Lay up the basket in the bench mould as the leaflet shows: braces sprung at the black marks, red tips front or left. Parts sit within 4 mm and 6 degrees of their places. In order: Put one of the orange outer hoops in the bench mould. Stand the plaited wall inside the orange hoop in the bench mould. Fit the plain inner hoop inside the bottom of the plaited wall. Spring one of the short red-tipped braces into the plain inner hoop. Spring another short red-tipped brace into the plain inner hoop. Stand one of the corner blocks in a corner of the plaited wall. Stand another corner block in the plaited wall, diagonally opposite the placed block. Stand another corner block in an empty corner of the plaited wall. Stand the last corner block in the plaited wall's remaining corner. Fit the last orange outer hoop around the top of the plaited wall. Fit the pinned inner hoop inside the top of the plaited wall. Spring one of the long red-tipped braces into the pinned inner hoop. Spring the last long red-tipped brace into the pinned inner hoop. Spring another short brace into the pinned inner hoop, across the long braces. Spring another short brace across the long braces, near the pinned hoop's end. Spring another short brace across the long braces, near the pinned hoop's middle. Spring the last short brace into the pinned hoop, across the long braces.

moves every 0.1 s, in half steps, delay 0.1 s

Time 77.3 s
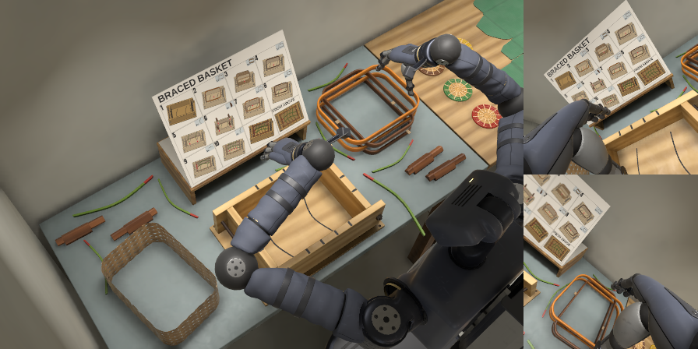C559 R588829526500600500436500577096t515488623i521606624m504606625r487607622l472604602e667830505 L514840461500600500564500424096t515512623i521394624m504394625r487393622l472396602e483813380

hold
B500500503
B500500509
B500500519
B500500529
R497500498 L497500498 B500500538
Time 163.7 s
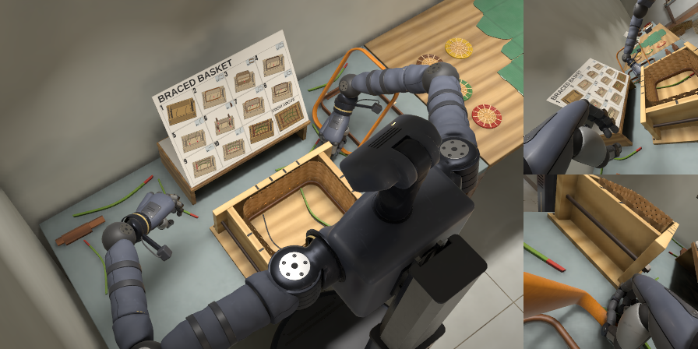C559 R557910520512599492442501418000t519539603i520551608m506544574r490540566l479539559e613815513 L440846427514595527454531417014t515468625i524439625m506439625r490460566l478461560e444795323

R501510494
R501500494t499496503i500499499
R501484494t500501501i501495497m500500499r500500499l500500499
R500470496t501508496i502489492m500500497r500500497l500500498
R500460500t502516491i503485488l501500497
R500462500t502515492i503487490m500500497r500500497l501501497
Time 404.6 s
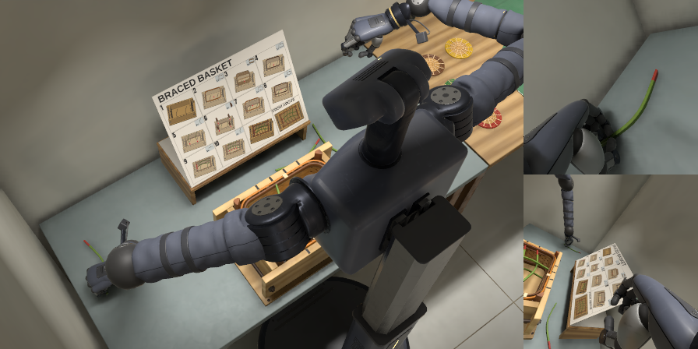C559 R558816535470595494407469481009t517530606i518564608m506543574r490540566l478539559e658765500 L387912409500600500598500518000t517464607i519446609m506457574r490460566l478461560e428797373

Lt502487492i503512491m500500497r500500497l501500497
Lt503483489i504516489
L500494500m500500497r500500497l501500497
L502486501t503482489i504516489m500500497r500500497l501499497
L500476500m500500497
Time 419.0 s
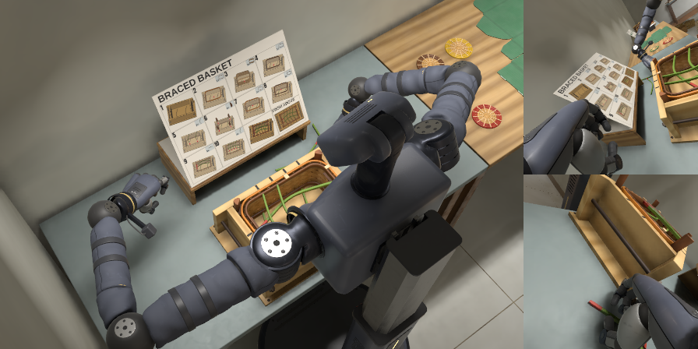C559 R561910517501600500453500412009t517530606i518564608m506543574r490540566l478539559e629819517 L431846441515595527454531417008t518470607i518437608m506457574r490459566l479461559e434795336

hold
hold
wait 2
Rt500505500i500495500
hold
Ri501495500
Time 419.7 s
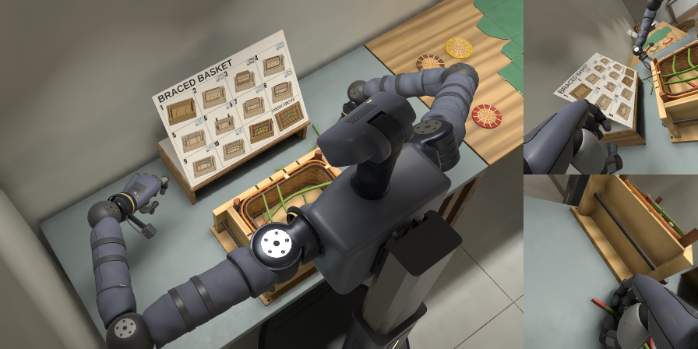C559 R561913517500600500453501412005t517532606i518562608m506543574r490540566l478539559e629821517 L431846441515595527454531417008t518470607i518437608m506457574r490459566l479461559e434795336

Ri501495500
Rt500501500i501495500
Rt500501500i500495500
Rt500502500i500495500
Rt500503500i500495500
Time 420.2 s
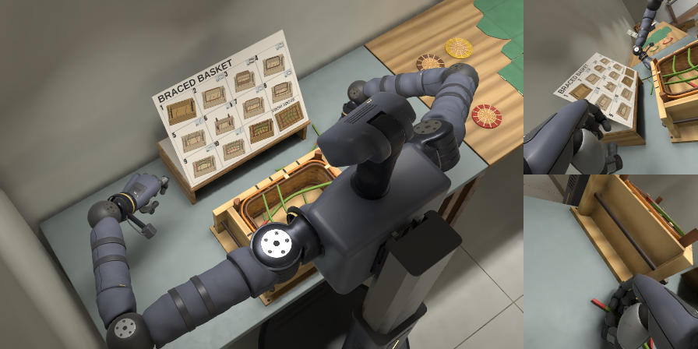C559 R561913517500600500453501412000t517536606i519555608m506543574r490540566l478539559e629821517 L431846441515595527454531417008t518470607i518437608m506457574r490459566l479461559e434795336

Rt501501498i501497498
Rt501508495i502492494m500500498r500501498l501501499
Rt502515490i503486489m500500497r500500497l501501497
Rt502517490i503485489m500500497
R500496500t502518490i503484489m500500497r500500497l501500497
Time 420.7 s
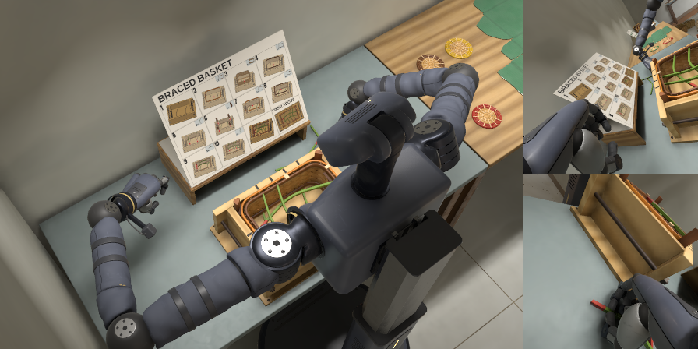C559 R561913517500600500453501412000t518537605i520553607m506543572r490540564l479539557e629821517 L431846441515595527454531417008t518470607i518437608m506457574r490459566l479461559e434795336

R500488500m500500497r500500497
R500476500m500500497r500500497l500500498
R500466500i504483488m500500497r500500497l500500498
R500460500e512476503
R500460500t503517489m500500497r500501497l500501498
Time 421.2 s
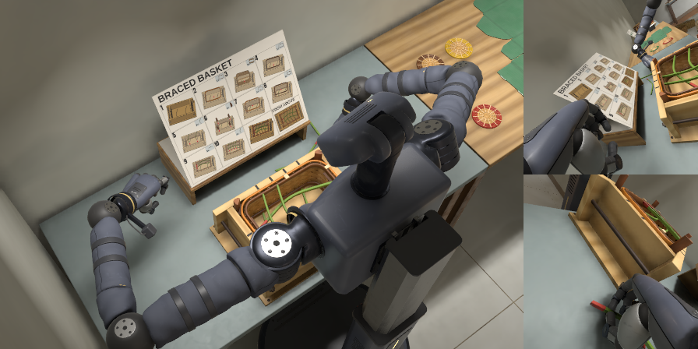C559 R561907517500600501453501412000t517537606i519553608m506544567r491540560l479539554e630818517 L431846441515595527454531417008t518470607i518437608m506457574r490459566l479461559e434795336

R500470500
R500486500i504483487m500500497
Rm500501498r499501498l500501499
hold
hold
Rm500501499r500502499l500501499
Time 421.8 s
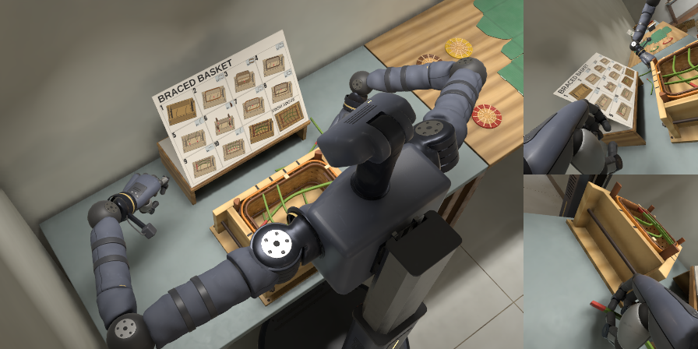C559 R561902517500600500453501412000t517537606i519553608m506545563r490542556l478542551e632815517 L431846441515595527454531417008t518470607i518437608m506457574r490459566l479461559e434795336

Rl501498502
hold
hold
Rl502498502
hold
Rl501499501
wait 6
B491500500
B476500500
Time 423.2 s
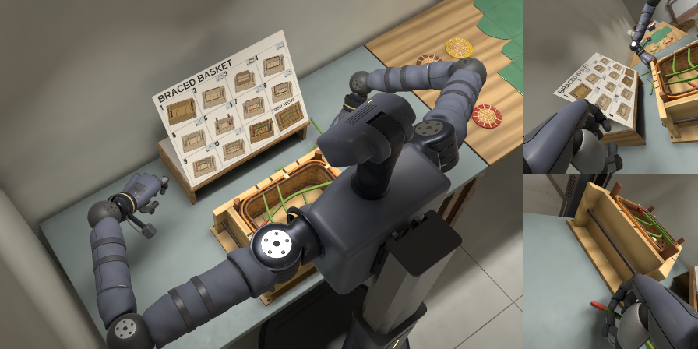C559 R561902517501600500453500412000t517537606i519553608m506545562r490543556l480538554e632815517 L431846441515595527454531417008t518470607i518437608m506457574r490459566l479461559e434795336

B461500500
B451500500
B449500500
B455500500
B467500500
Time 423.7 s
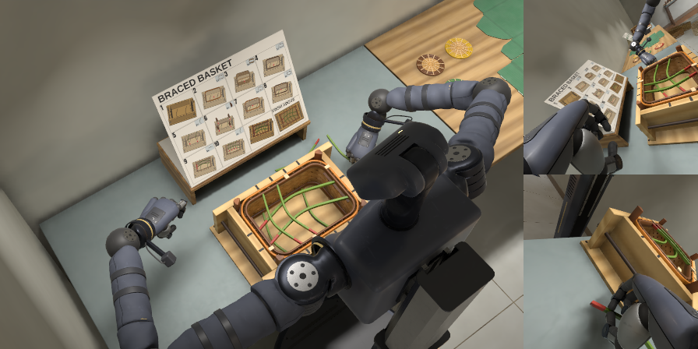C559 R575902498500600501453501412000t517537606i519553608m506545562r490543556l480538554e644815501 L445846421515595527454531417008t518470607i518437608m506457574r490459566l479461559e446795319

B483500500
hold
hold
hold
hold
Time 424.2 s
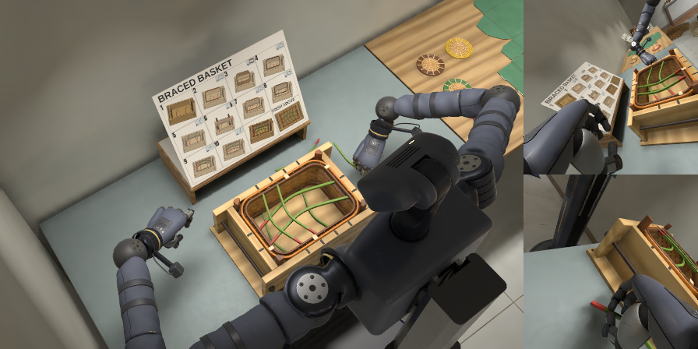C559 R578902494501600500453500412000t517537606i519553608m506545562r490543556l480538554e649815494 L448847418515595527454531417008t518470607i518437608m506457574r490459566l479461559e451795312

hold
hold
R499500502
hold
hold
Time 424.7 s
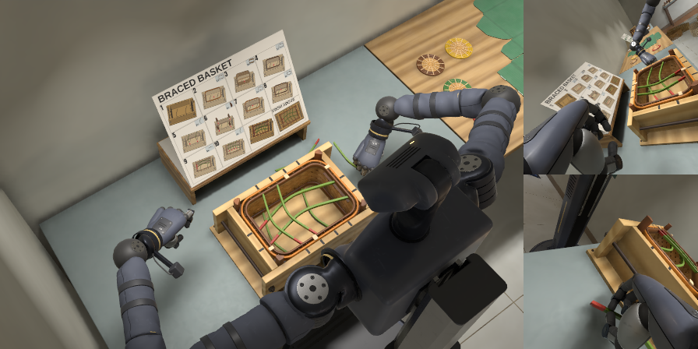C559 R578902494500600500453500412000t517537606i519553608m506545562r490543556l480538554e649815494 L448846417515595527454531417008t518470607i518437608m506457574r490459566l479461559e451795312

R500470500500502500500
R499438502
R496414507497506501500
R491404511495508501500
R482400503493508500500
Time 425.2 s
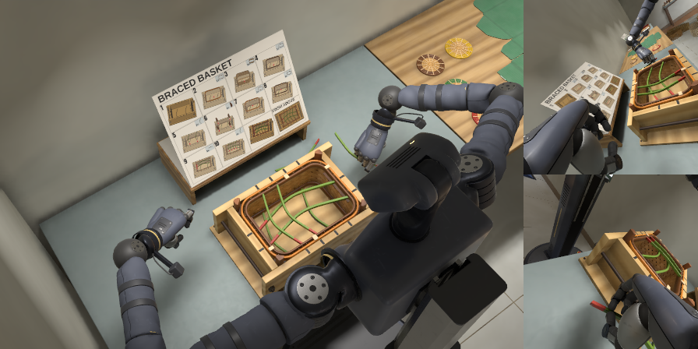C559 R577888495500600499450499413000t517537606i519553608m506545562r490543556l480538554e653811493 L448846417515595527454531417008t518470607i518437608m506457574r490459566l479461559e451795312

R470408488494508499500
R454428465496508500500e489480510
R440450445496508500500
R432468430495508501500
R431482425495508501500
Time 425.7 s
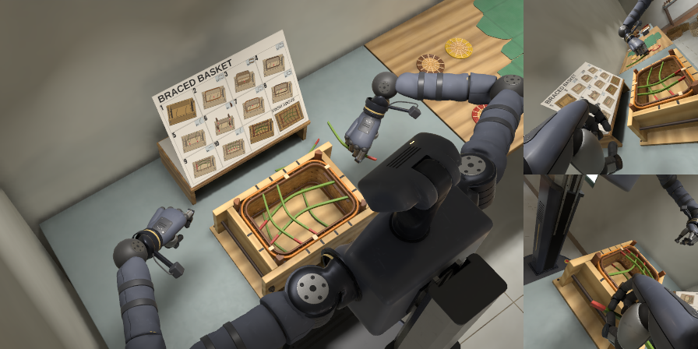C559 R566869486500600495444496417000t517537606i519553608m506545562r490543556l480538554e652805495 L448846417515595527454531417008t518470607i518437608m506457574r490459566l479461559e451795312

R433492422495508501500
R433496422495510501500e452512520
R434498420495510501500e445512520
R434498420495508501500e441514520
R435500418493508503500e436518517
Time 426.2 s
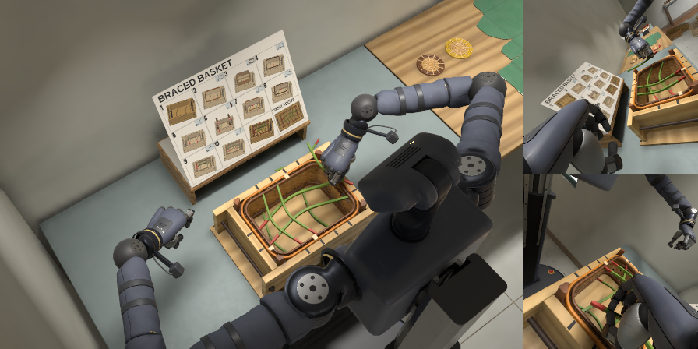C559 R548867465499600490438492422000t517537606i519553608m506545562r490543556l480538554e639809500 L448846417515595527454531417008t518470607i518437608m506457574r490459566l479461559e451795312

R440500419495508504500e435516514
R452502417496508502500e437514511
R468506422496508502500
R487524448496506502500
R502540478496504502500
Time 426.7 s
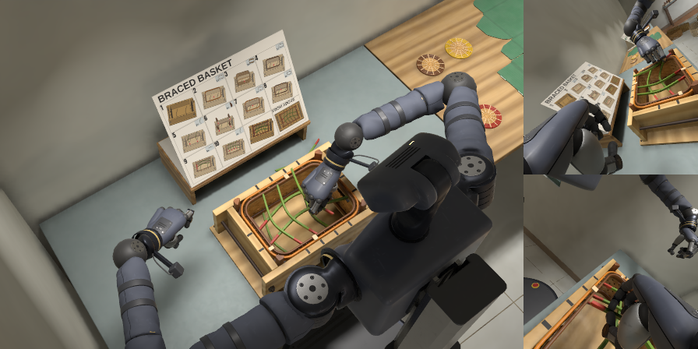C559 R535868443497599486433488427000t517537606i519553608m506545562r490543556l480538554e623813503 L448846417515595527454531417008t518470607i518437608m506457574r490459566l479461559e451795312

R505532496
hold
hold
hold
hold
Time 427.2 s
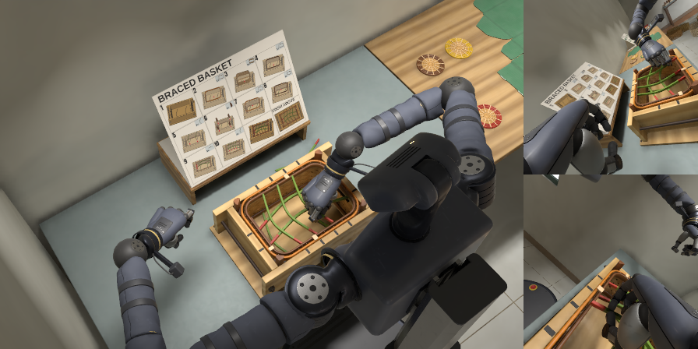C559 R535873442496599485432486428000t517537606i519553608m506545562r490543556l480538554e622817502 L448846417515595527454531417008t518470607i518437608m506457574r490459566l479461559e451795312

R502514504
R501526505
R496522510
R493512512502498501500
R490506513503496502500
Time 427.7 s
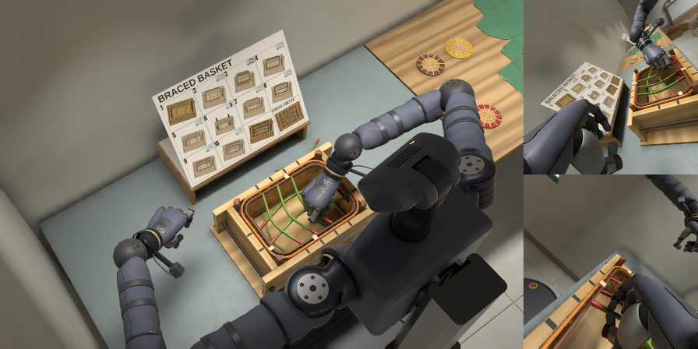C559 R535877444496599485432486428000t517537606i519553608m506545562r490543556l480538554e622818502 L448846417515595527454531417008t518470607i518437608m506457574r490459566l479461559e451795312

R491502511503496502500
R491502511502496501500
R492502509502496501500
R495504509503498502500
R496506510504500505500
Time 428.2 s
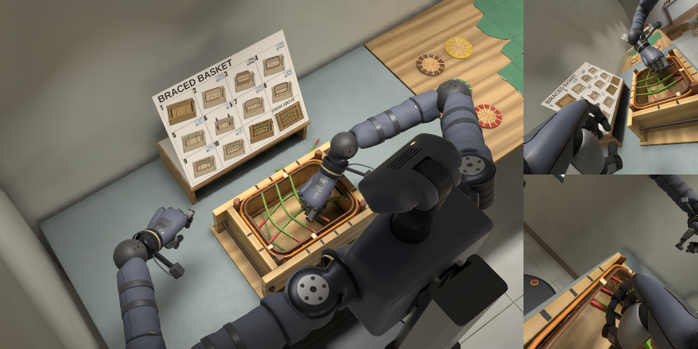C559 R533878445495599487435487425000t517537606i519553608m506545562r490543556l480538554e620819502 L448846417515595527454531417008t518470607i518437608m506457574r490459566l479461559e451795312

R496508510504502505500
R498508508507502504500
R496508507507500504500
R497506505
R500504500502502501500
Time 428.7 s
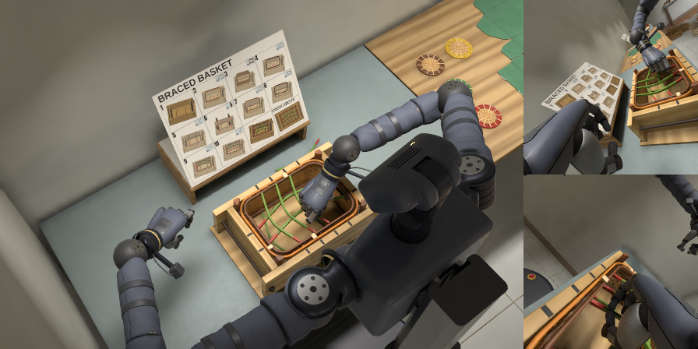C559 R533880445492599491436488424000t518537606i519553608m506545562r490543556l480538554e621820501 L448846417515595527454531417008t518470607i518437608m506457574r490459566l479461559e451795312

R502502497
R504502493
R506500490e503496502
Re503496502
hold
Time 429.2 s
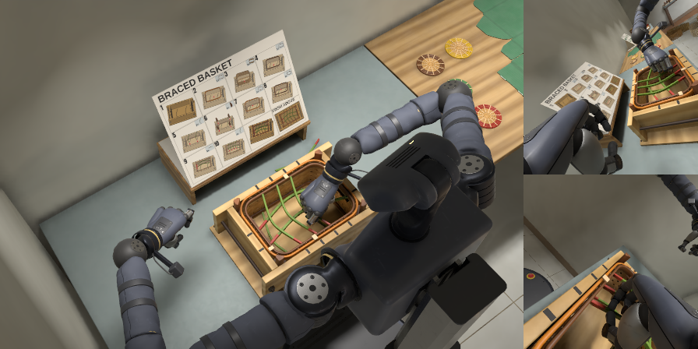C559 R534880444491599492435488425000t518537606i519553608m506545562r490543556l480538554e621820502 L448846417515595527454531417008t518470607i518437608m506457574r490459566l479461559e451795312

hold
R500502500
hold
hold
Rt502513493i503487491l500500501
Rt501505498i501495497l500500501
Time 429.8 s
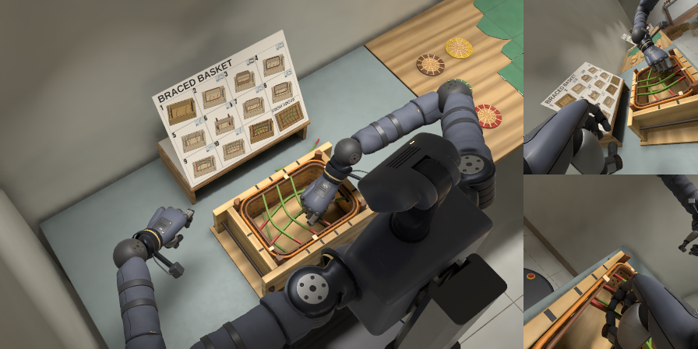C559 R534880444491599492435488425000t517537606i519553608m506545562r490543556l480538554e621819501 L448846417515595527454531417008t518470607i518437608m506457574r490459566l479461559e451795312

Rt500499500i500501500l501500500
Rt500498500i500502500l500500499
Rt500496501i500504500
Rt500495501i499504500
Rt500491501i499510499m500499505r500498504l501500502
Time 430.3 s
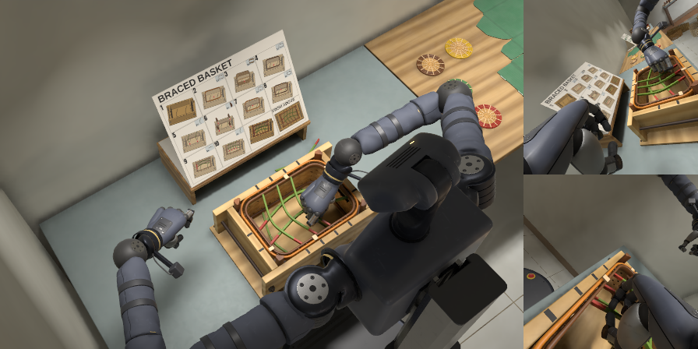C559 R534881444492599492435488425000t517535606i519556609m506545562r490543556l479538554e621820501 L448846417515595527454531417008t518470607i518437608m506457574r490459566l479461559e451795312

Rt500495500m500498507l500501504
Rm500499508r500498507
Rm500500506r500500504l500500502
Rm500500505r500500504l501500502
Rr500500502
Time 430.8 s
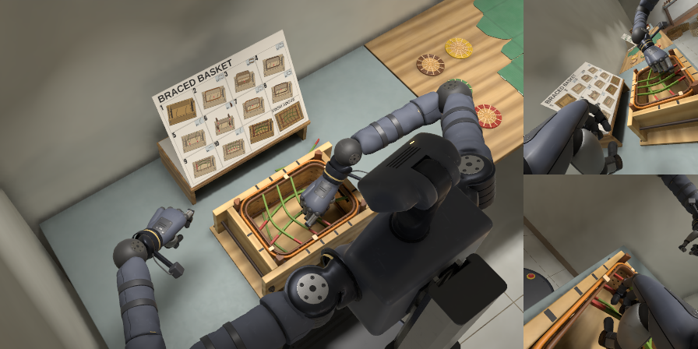C559 R534881444491599492435488425011t517528607i518565608m506544571r490541562l478538558e621820501 L448846417515595527454531417008t518470607i518437608m506457574r490459566l479461559e451795312

R501496498r500500502
R501484498r500500502l500501501
R502470501
R501452503r500499501
R501440503500504500500
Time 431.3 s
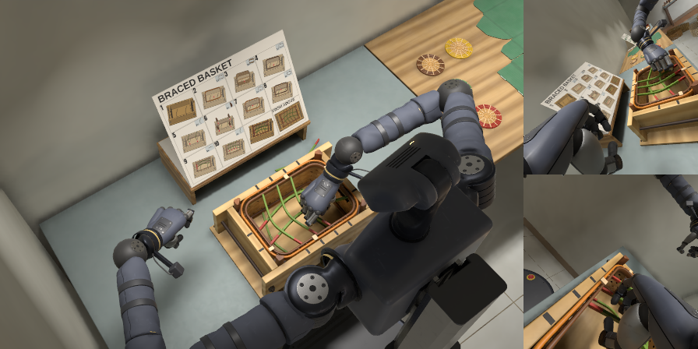C559 R534877444491599492435488425011t517529607i518566608m506543574r490541565l479539559e622818502 L448846417515595527454531417008t518470607i518437608m506457574r490459566l479461559e451795312

R503440514499514497500
R508448533498526496500e531462503
R515466563494536494500
R523484589495542492500
R526496603495544492500
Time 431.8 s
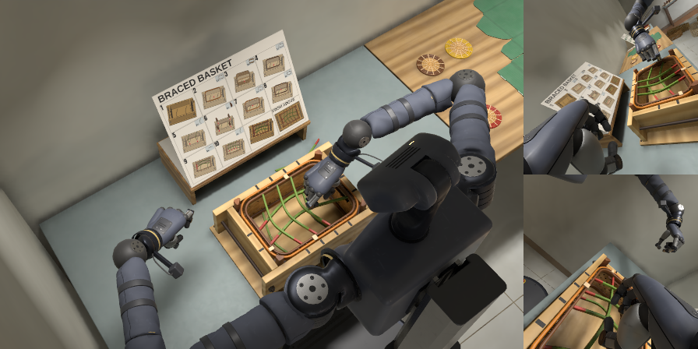C559 R536864451492599491423489438011t517529607i518566608m506543574r490540566l479539560e629810503 L448846417515595527454531417008t518470607i518437608m506457574r490459566l479461559e451795312

R528500604495544492500
R526502603493544493500
R526500603493544493500
R526500603494544494500
R526500603493544496500
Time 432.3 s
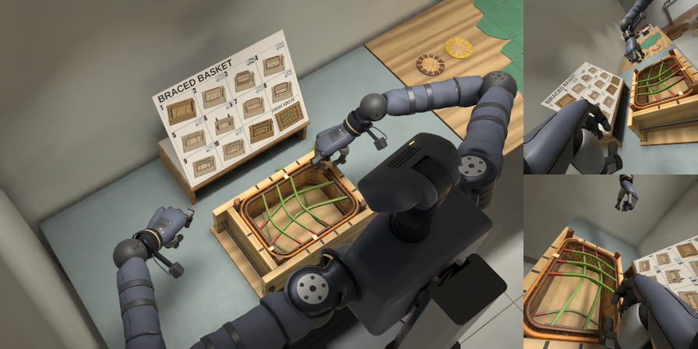C559 R543863479495599488404492475011t517529607i518566608m506543574r490540566l479539560e646806498 L448846417515595527454531417008t518470607i518437608m506457574r490459566l479461559e451795312

R526502603492546498500e527488486
R526504603492546498500e521488489
R526508603492544498500e514492492
R527512601492544498500e510496495
R527520601492544498500
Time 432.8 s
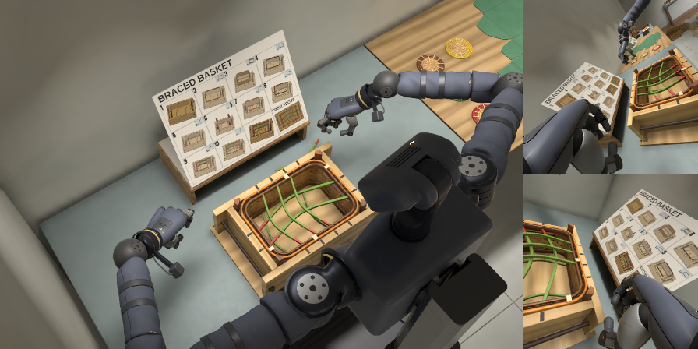C559 R549864506492598483402495517011t517529607i518566608m506543574r490540566l479539560e653803494 L448846417515595527454531417008t518470607i518437608m506457574r490459566l479461559e451795312

R527524601491544499500
R525532597493544500500
R517538590492546502500
R494546564492544502500
R469548532495542501500
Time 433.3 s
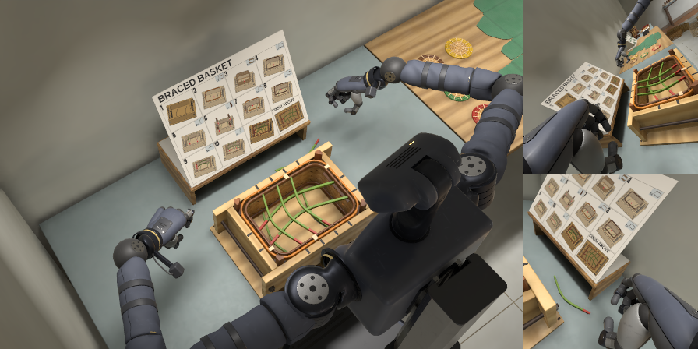C559 R555871533484596479417499556011t517529607i518566608m506543574r490540566l479539560e652805495 L448846417515595527454531417008t518470607i518437608m506457574r490459566l479461559e451796312

R454540498495534501500
R456524480496526502500
R472510481499514502500e484502507
hold
hold
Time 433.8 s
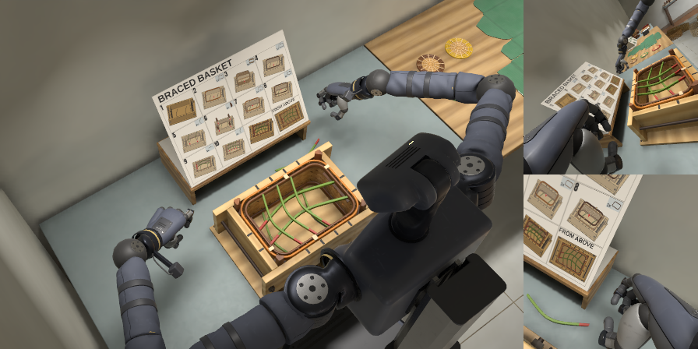C559 R546880534477595479435501576011t517529607i518566608m506543574r490540566l479539560e645809498 L448846417515595527454531417008t518470607i518437608m506457574r490459566l479461559e451795312

hold
R500502500
R500510500e500510500 L500510500e500512500
R500526500e500526500 L500526500e500528500
R500542500e500542500 L500542500e500540500
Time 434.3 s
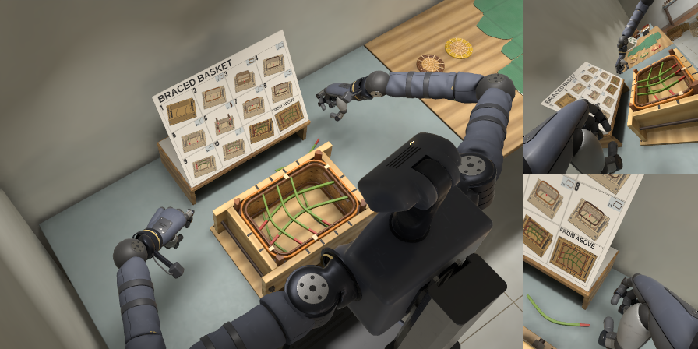C559 R546881534477595480435500576011t517529607i518566608m506543574r490540566l479539560e644809498 L448847417515595527454531417008t518470607i518437608m506457574r490459566l479461559e451796312

R500550500e500546500 L500550500e500542500
R500550500e498546499 L500550500e499542502
R500544500e500542500 L500544500e500542500
R500530500e503538499 L500532500e501542498
R500514500 Le501526498
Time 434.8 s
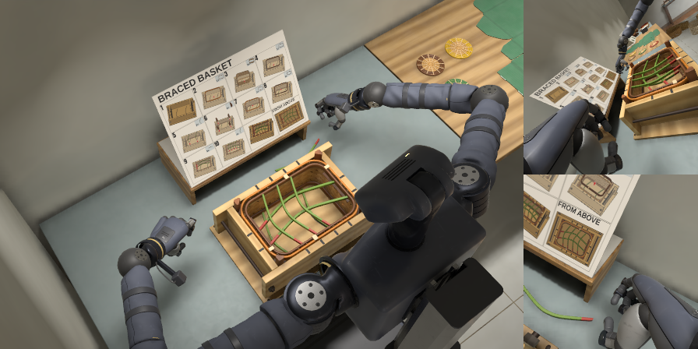C559 R546893534477595480435501576011t517529607i518566608m506543574r490540566l479539560e644821498 L448860417515595527454531417008t518470607i518437608m506457574r490459566l479461559e451807312

hold
L501498498
R501500498
hold
R498506499
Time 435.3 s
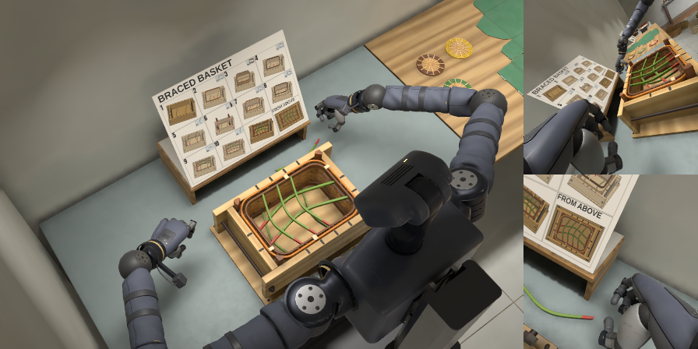C559 R546895534477595480435500576011t517529607i518566608m506543574r490540566l479539560e644823498 L448861417515595527454531417008t518470607i518437608m506457574r490459566l479461559e451810312

R491528492
R483552485
R479566480
R479566480502500501500
R483554485
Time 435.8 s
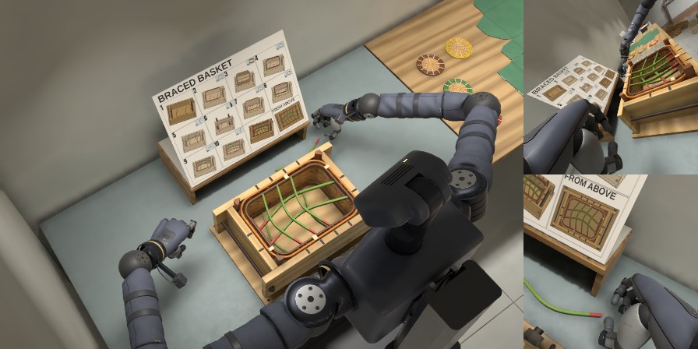C559 R543904531477595479435501576011t517529607i518566608m506543574r490540566l479539560e641828498 L448861417515595527454531417008t518470607i518437608m506457574r490459566l479461559e451810312

R487538490
R494520494
hold
hold
hold
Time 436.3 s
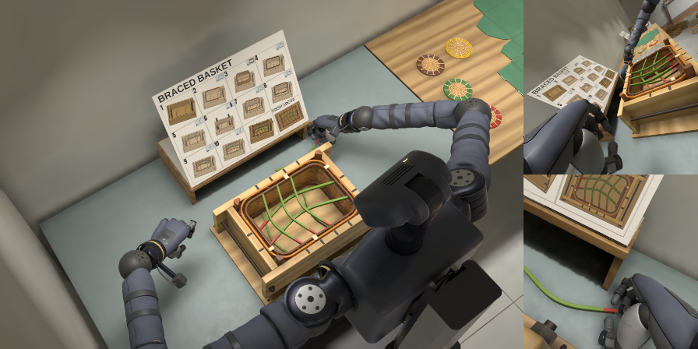C559 R540913529476595480435500576011t517529606i518566608m506543574r490540566l479539560e638833498 L448861417515595527454531417008t518470607i518437608m506457574r490459566l479461559e451810312

Rt500505500i500495500
hold
Ri500495500
Ri501495500
Ri501495500
Rt500501500i501495500
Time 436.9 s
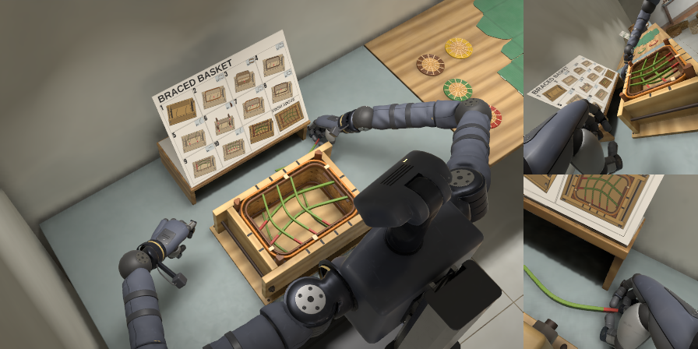C559 R541913529476595480435500576002t518534606i518559608m506543574r490540566l479539560e638833498 L448861417515595527454531417008t518470607i518437608m506457574r490459566l479461559e451810312

Rt500502500i500495500
Rt500503500i500495500
Rt500503500i500496500
Rt500502499i500497498
Rt501509495i502491494m500500498r500500498l500500498
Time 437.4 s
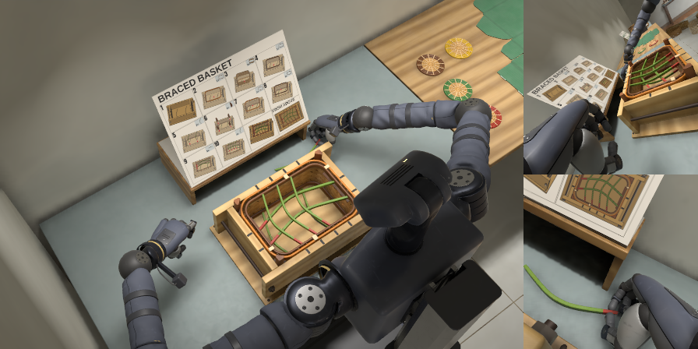C559 R541913529476595480435500576000t518535607i519554609m506543574r490540566l479539560e638833498 L448861417515595527454531417008t518470607i518437608m506457574r490459566l479461559e451810312

Rt502515490i503485489m500500497r500500497
R499496502500498500500t502512493i503488492m500500497l501500497
R502488504500494500500t500509496i501491495m500500497r500500497
R507482507500488500500t499508496i501493496m500500497r500500497l501501497
R517484510500482500500i500493496m500500497e505466508
